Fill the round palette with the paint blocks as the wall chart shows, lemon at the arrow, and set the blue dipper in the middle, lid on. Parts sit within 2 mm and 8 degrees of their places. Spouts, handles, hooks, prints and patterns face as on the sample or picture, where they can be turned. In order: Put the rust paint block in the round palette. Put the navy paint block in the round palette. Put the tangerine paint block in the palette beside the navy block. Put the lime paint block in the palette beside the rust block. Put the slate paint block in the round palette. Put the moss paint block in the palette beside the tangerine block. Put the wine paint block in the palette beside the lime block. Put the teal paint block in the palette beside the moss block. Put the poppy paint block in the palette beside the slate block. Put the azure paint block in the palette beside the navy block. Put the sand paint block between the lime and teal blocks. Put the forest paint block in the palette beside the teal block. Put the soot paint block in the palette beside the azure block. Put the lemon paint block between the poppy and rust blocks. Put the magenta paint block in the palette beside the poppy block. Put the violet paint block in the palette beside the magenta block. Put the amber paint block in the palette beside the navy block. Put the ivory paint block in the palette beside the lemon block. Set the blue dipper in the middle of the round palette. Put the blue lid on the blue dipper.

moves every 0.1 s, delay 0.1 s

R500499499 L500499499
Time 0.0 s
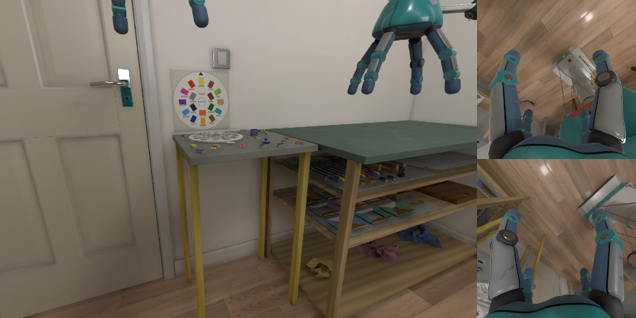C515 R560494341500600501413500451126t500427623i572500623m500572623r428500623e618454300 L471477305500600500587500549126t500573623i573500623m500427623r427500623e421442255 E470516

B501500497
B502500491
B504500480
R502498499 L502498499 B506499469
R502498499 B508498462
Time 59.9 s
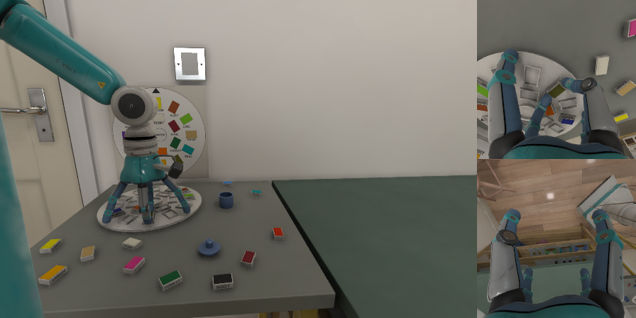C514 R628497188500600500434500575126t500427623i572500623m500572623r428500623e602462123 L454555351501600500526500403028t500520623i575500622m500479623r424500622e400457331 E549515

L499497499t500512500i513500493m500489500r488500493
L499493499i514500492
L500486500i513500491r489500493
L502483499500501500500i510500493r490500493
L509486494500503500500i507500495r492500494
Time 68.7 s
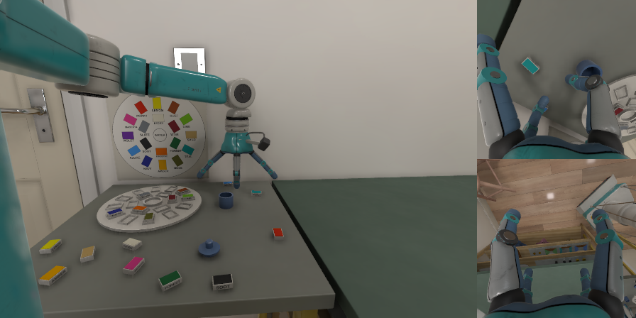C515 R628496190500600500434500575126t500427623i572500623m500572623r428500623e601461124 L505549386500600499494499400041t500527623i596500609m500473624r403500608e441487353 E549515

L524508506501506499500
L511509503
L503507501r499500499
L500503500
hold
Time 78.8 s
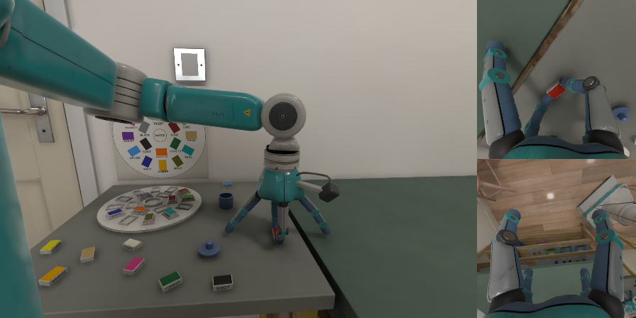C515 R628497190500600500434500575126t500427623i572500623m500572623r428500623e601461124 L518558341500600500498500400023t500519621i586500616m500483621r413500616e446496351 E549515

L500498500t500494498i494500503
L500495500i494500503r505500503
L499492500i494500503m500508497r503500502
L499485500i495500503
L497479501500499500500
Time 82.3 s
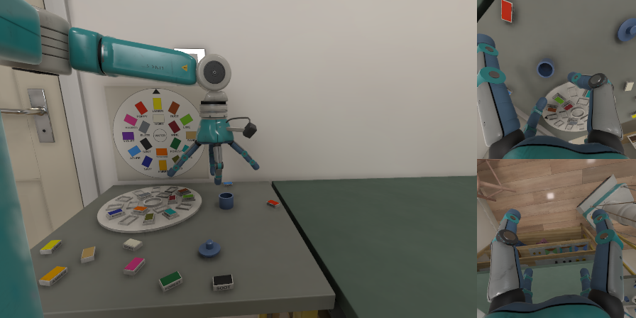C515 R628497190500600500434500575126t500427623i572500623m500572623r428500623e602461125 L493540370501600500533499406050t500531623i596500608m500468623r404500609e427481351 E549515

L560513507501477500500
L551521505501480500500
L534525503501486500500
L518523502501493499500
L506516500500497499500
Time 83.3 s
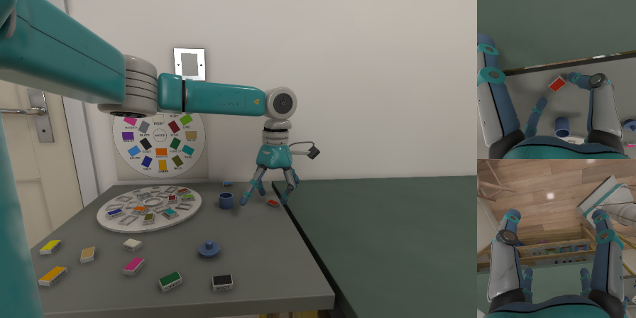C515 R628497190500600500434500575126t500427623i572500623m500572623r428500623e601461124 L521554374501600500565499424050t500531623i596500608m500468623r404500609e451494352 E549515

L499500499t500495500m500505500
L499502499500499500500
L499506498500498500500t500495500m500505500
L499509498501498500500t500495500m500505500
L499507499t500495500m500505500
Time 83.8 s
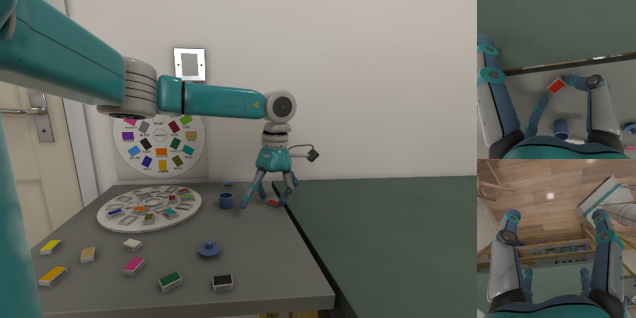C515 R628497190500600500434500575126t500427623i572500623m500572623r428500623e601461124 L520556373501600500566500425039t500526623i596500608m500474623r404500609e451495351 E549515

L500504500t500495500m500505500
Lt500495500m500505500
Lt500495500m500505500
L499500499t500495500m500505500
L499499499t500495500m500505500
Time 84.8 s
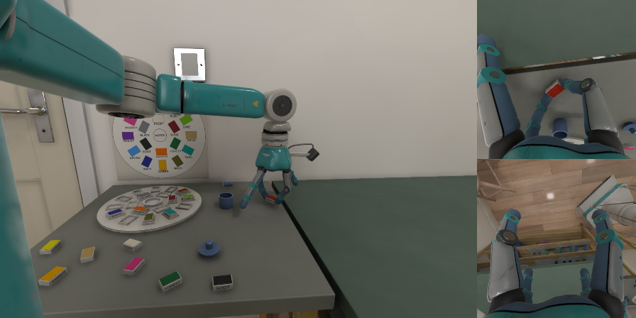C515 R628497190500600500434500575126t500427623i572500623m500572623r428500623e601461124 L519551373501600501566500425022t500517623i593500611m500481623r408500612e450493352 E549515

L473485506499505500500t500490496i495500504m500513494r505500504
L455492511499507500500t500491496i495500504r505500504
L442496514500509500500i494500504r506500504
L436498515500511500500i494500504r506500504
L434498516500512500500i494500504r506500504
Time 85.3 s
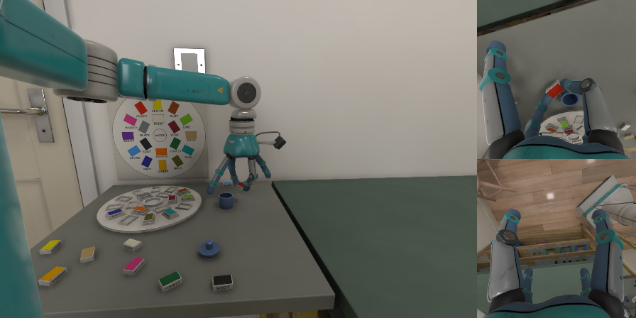C515 R628497190500600500434500575126t500427623i572500623m500572623r428500623e601461124 L492548380501600500553500415022t500517623i585500617m500481623r415500617e428485351 E549515

L433498516500511500500i494500503r506500503
L433499516500511500500i494500503r505500503
L434499516500511500500i494500503
L435499516500511500500i495500502r504500502
L442501514500510500500
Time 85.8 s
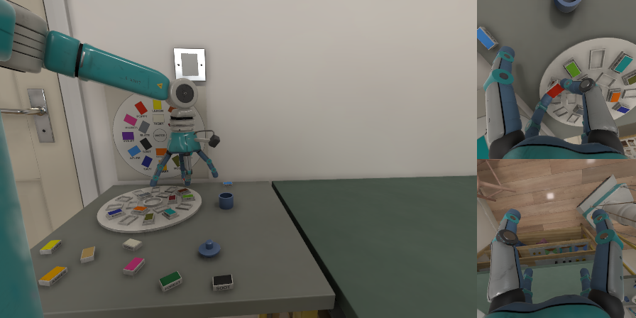C515 R628497190500600500434500575126t500427623i572500623m500572623r428500623e602461125 L459548388501600500536500407022t500517623i578500621m500481623r421500621e407472342 E549515

L450503512500509500500
L466505508500506501500
L481507504500503501500
L493505501
L498503500500501500500
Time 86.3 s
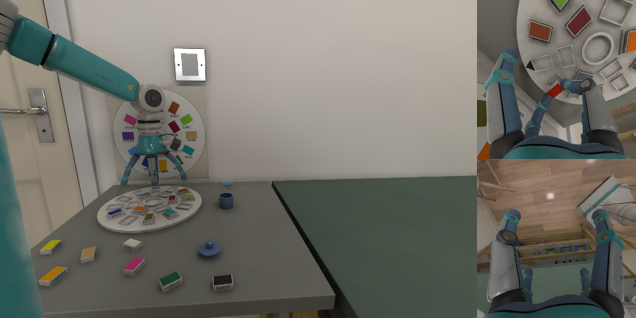C515 R628497190500600500434500575126t500427623i572500623m500572623r428500623e602461125 L443552392501600500527500404022t500517623i575500621m500481623r423500621e403468339 E549515

hold
hold
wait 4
L500500499
L499502499500501500500
L499504500
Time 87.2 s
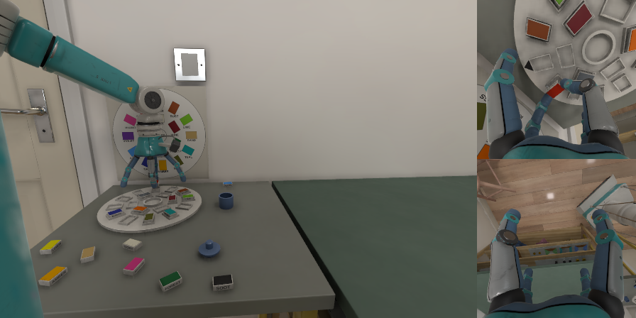C515 R628497190500600500434500575126t500427623i572500623m500572623r428500623e601461125 L443552392501600501526500404022t500517623i575500621m500481623r423500621e403468339 E549515

L499505500
L500504500
L500502499
L500501499
hold
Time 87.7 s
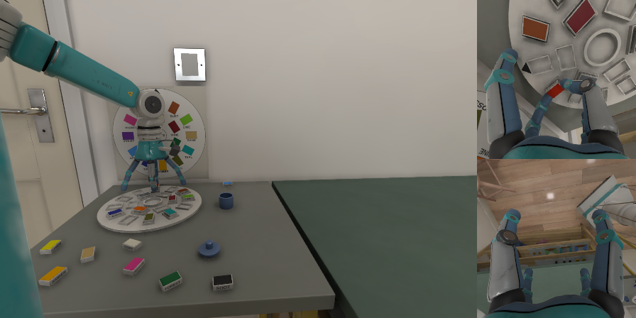C515 R628497190500600500434500575126t500427623i572500623m500572623r428500623e601461124 L443555392501600501526500403022t500517623i575500621m500481623r423500621e403470339 E549515

hold
L499499500t500495498m500507498r501500500
Lt500499500m500500501r499500500
Lt500502500m500498500r499500500
Lt500503500m500498499
L500499499t500504500m500497499r501500500
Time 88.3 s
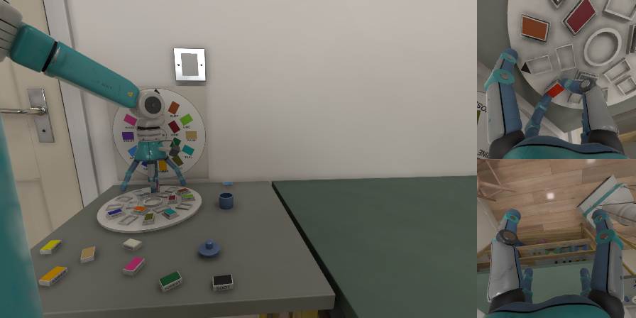C515 R628497190500600500434500575126t500427623i572500623m500572623r428500623e602461124 L443555392500600500526500403027t500520623i575500621m500479623r422500621e403470339 E549515

Lt500508500i506500497m500493500r495500497
L500496499t500516500i510500495m500484500r490500494
L500491499t500516500i515500492m500485500r489500493
L501485499r489500493
L503482500i511500492m500494500r489500492
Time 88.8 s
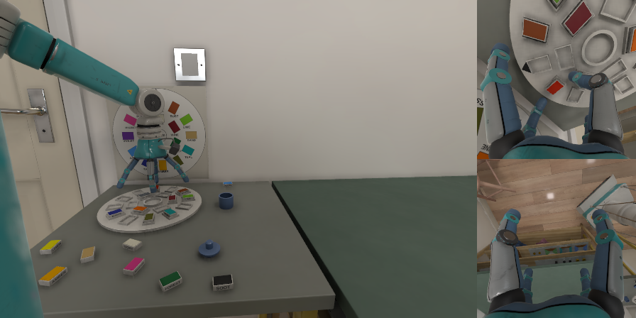C515 R628497190500600500434500575126t500427623i572500623m500572623r428500623e601461124 L443551392500600501526500403060t500537623i590500614m500464623r410500614e403468339 E549515

L514486502500501500500
L527494503i505500496
L544498506500502500500r498500498
L558499509500503500500
L566499510500503500500r499500499e542530521
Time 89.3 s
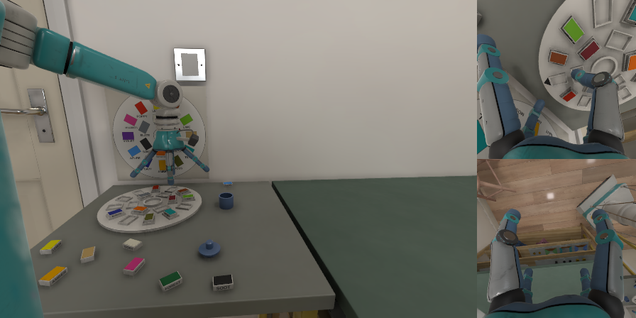C515 R628497190500600500434500575126t500427623i572500623m500572623r428500623e602461124 L461548395501600500523500403063t500538623i596500609m500462623r405500610e411477345 E549515

L567499511500502500500r498500498e550525519
L560501510500502500500r497500497
L550505509501502500500
L533509507501502500500
L518510504r498500498
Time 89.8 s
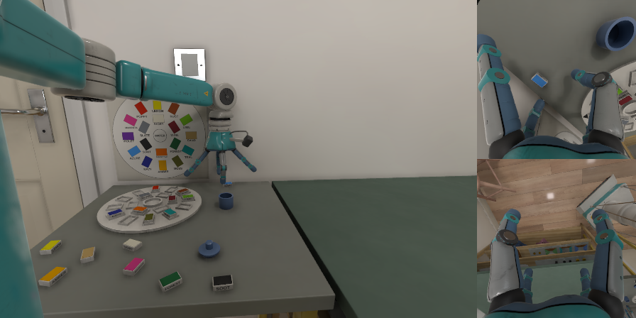C515 R628497190500600500434500575126t500427623i572500623m500572623r428500623e601461124 L491551400500600500519500402063t500538623i596500609m500462623r406500610e437488352 E549515

L506508502
L500503501500500499500
L499500501
L499499500
hold
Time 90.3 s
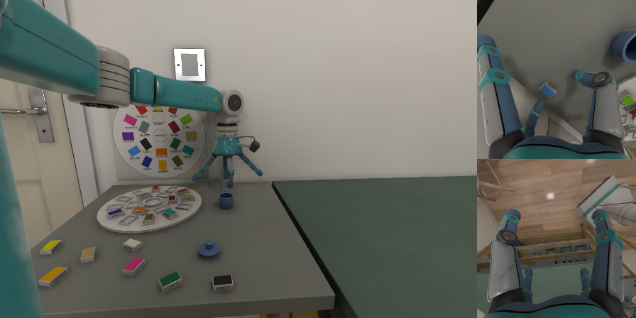C515 R628497190500600500434500575126t500427623i572500623m500572623r428500623e601461124 L493553401501600500519500402063t500538623i596500609m500462623r406500611e439490352 E549515

hold
L500499499t500502500m500498500
L500500499
L501503499500501500500
L501505500
L500507500
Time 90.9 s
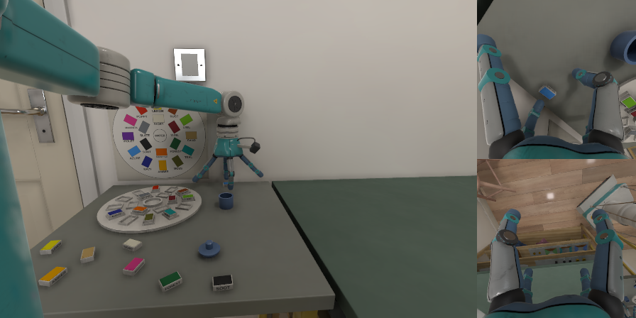C515 R628497190500600500434500575126t500427623i572500623m500572623r428500623e601461124 L493555401501600500518500402066t500540623i596500609m500460623r406500611e440490352 E549515

L499508499
L499506499
L499503500
hold
hold
L499500501t500496500m500504501
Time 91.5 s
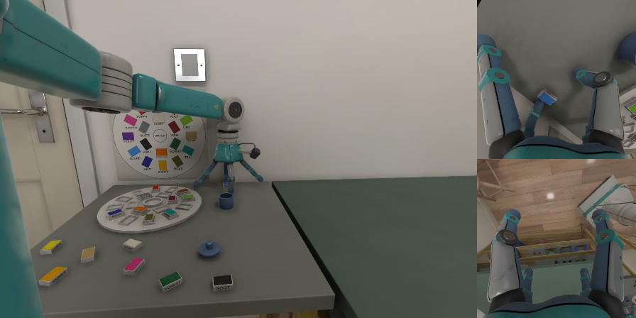C515 R628497190500600500434500575126t500427623i572500623m500572623r428500623e601461125 L493558401501600500518500402066t500540623i596500609m500461623r406500611e440492352 E549515

L499499501t500495500m500505500
L499499502t500495500
L499499502t500494500m500505500
L499499502t500494500m500505500
L499499502t500494500m500505500
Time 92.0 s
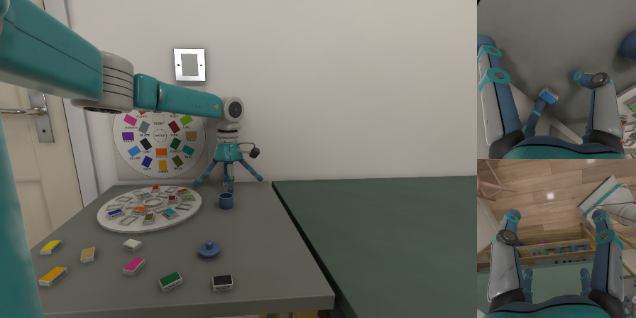C515 R628497190500600500434500575126t500427623i572500623m500572623r428500623e601461124 L493558402501600500518500402054t500533623i596500609m500466623r406500611e441492352 E549515

L499499502t500494500m500505500
Lt500494500m500505500
L499499502t500494500m500505500
L499499502t500494500m500505500
L499499502t500494500m500505500
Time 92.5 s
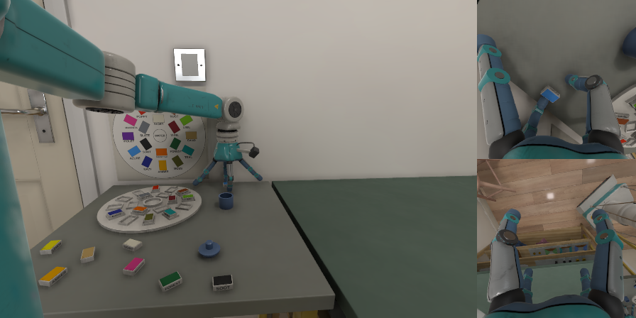C515 R628497190500600500434500575126t500427623i572500623m500572623r428500623e601461124 L493558403501600500518500402039t500525623i596500609m500473623r406500611e442492352 E549515

L499499502t500494500m500505500
L499499503t500494500m500505500
Lt500494500m500505500
L499499502t500494500m500505500
L499499502t500494500m500505500
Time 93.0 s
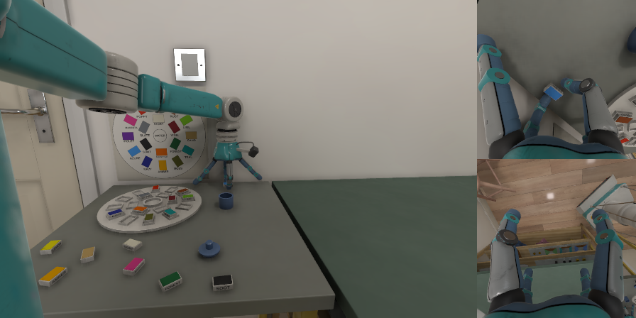C515 R628497190500600500434500575126t500427623i572500623m500572623r428500623e601461124 L492558404501600500518500402022t500515624i596500609m500480623r406500611e443492352 E549515

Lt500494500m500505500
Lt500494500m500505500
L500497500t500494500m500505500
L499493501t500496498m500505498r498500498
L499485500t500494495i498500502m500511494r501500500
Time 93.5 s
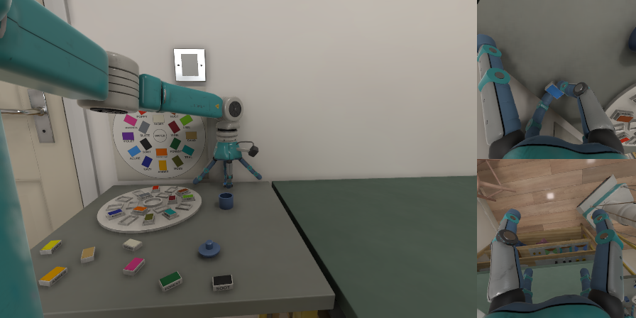C515 R628497190500600500434500575126t500427623i572500623m500572623r428500623e601461125 L492557405501600500518500402014t500510625i596500609m500483625r406500610e443491352 E549515

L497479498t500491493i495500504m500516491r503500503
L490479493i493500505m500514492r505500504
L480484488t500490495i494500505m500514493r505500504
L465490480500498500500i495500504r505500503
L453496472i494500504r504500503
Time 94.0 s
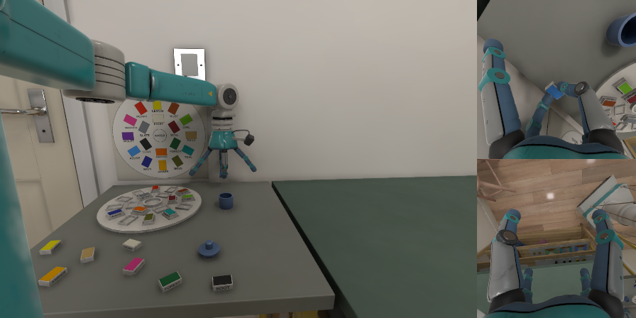C515 R628497190500600500434500575126t500427623i572500623m500572623r428500623e601461124 L486549401501600501518500402012t500510623i590500614m500485623r412500615e429485351 E549515

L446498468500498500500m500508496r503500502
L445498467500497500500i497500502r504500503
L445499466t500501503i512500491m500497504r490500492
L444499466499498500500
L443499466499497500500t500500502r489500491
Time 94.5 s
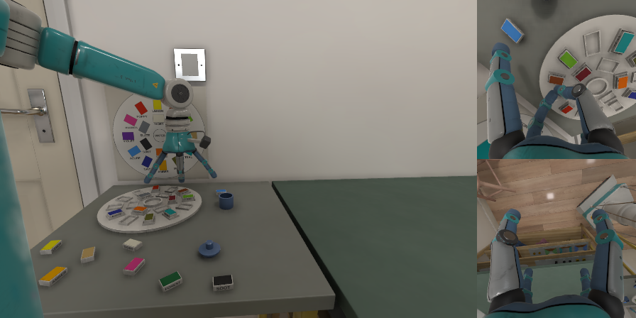C515 R628497190500600500434500575126t500427623i572500623m500572623r428500623e602461125 L457548383501600501522501403000t500504622i590500614m500492621r412500615e403465338 E549515

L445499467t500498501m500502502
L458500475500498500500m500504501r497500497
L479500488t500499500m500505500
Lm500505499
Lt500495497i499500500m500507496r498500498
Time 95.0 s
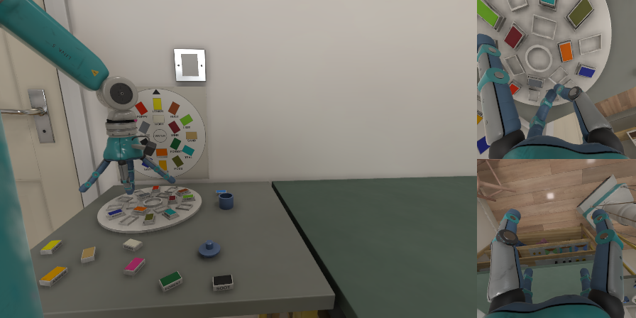C515 R628497190500600500434500575126t500427623i572500623m500572623r428500623e602461125 L436549371501600501526501403000t500504624i596500609m500492624r406500611e400448329 E549515

Li497500502r500500499
L500498499t500496498i497500502m500505497r500500499
L499497499t500505500i499500501m500497499r499500499
L499495500t500516500i502500499m500484500
L500489500t500529501i503500498m500476500r497500498
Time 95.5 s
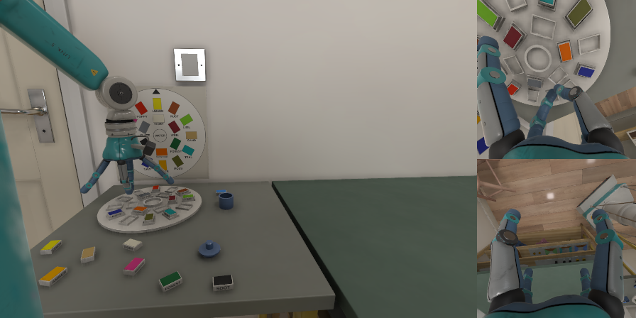C515 R628497190500600500434500575126t500427623i572500623m500572623r428500623e602461124 L436548371501600501526500403000t500505623i594500610m500492623r409500613e400447329 E549515

L500483500t500523500m500478500
L500481500t500515499r497500497
L500483500t500505499m500493500r496500496
L500488500
L500493500
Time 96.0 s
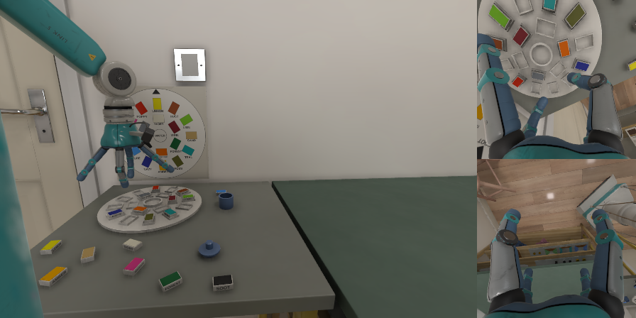C515 R628497190500600500434500575126t500427623i572500623m500572623r428500623e601461125 L436540371500600501526500403049t500531623i596500608m500469623r405500610e400443326 E549515

hold
L499498499
hold
hold
L504499501t500496500m500504500
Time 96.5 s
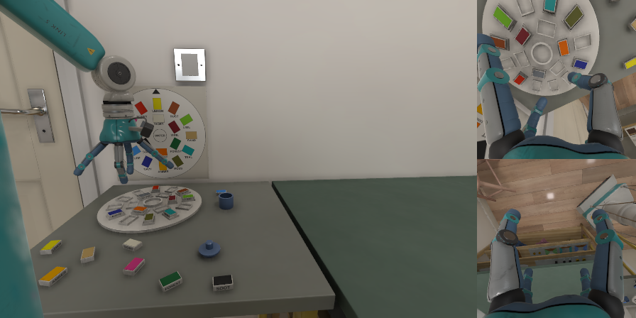C515 R628497190500600500434500575126t500427623i572500623m500572623r428500623e602461124 L436540371500600501526500403050t500532623i596500608m500469623r404500608e400442325 E549515

L510499504t500496499i499500501m500505499r501500501
L525500510500499500500t500497500i499500500m500503500r499500500
L540499515500498500500t500497499m500504499r500500501
L553499520500498500500t500494499i498500501m500508498r503500503
L559500523500498500500t500499500i502500498m500502500r501500501
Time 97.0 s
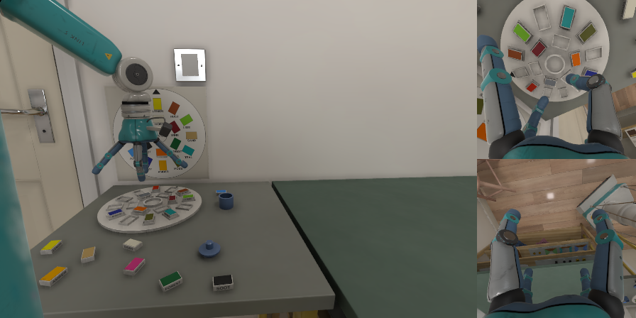C515 R628497190500600501434500575126t500427623i572500623m500572623r428500623e602461125 L453540378500600500528500404039t500526622i593500612m500474622r404500609e401457335 E549515

L562502523500498499500t500502501m500498501
L561506523500498500500t500503501i506500495r498500498e544552530
L556514520500498500500i503500497
L548521516i503500497
L530525510501499500500i502500498r498500498
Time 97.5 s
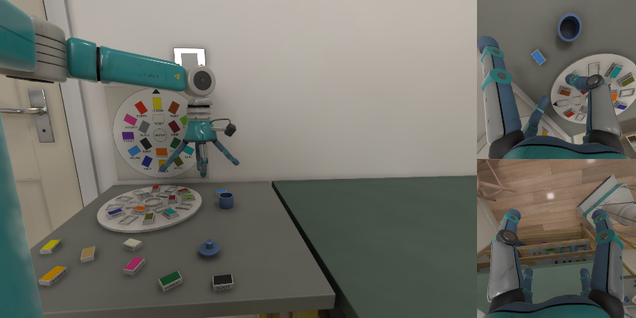C515 R628497190500600500434500575126t500427623i572500623m500572623r428500623e602461124 L482544388501600500531499405041t500527623i594500610m500473623r406500610e423485349 E549515

L515523505i503500497
L505516502
L501508500r497500497
L499502500
hold
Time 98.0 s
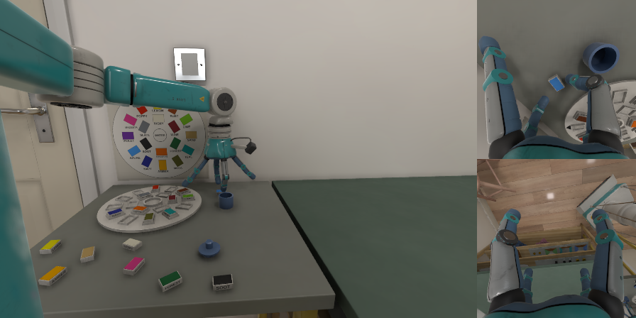C515 R628497190500600500434500575126t500427623i572500623m500572623r428500623e601461124 L488553391501600500532500405041t500527623i594500611m500473623r406500610e428490350 E549515

hold
L499500499t500496500i503500498m500504500r498500498
L499503499500499500500t500495500m500505500
L499507500m500505500
L499509500500499500500t500495500m500505500
L500507499t500495500m500505500
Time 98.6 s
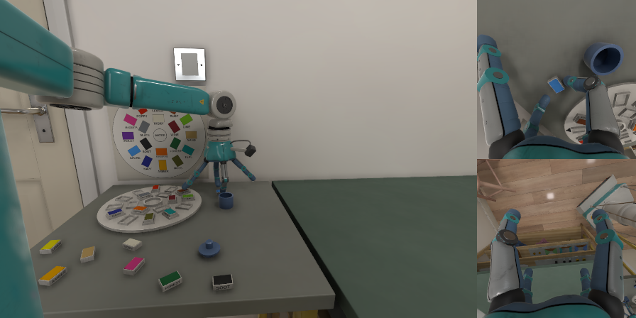C515 R628497190500600500434500575126t500427623i572500623m500572623r428500623e602461125 L488556391501600500533500406031t500522623i596500609m500478623r406500610e428491350 E549515

L500504499t500495500m500505500
Lt500495500m500505500
Lt500495500m500505500
Lt500495500m500505500
Lt500495500m500505500
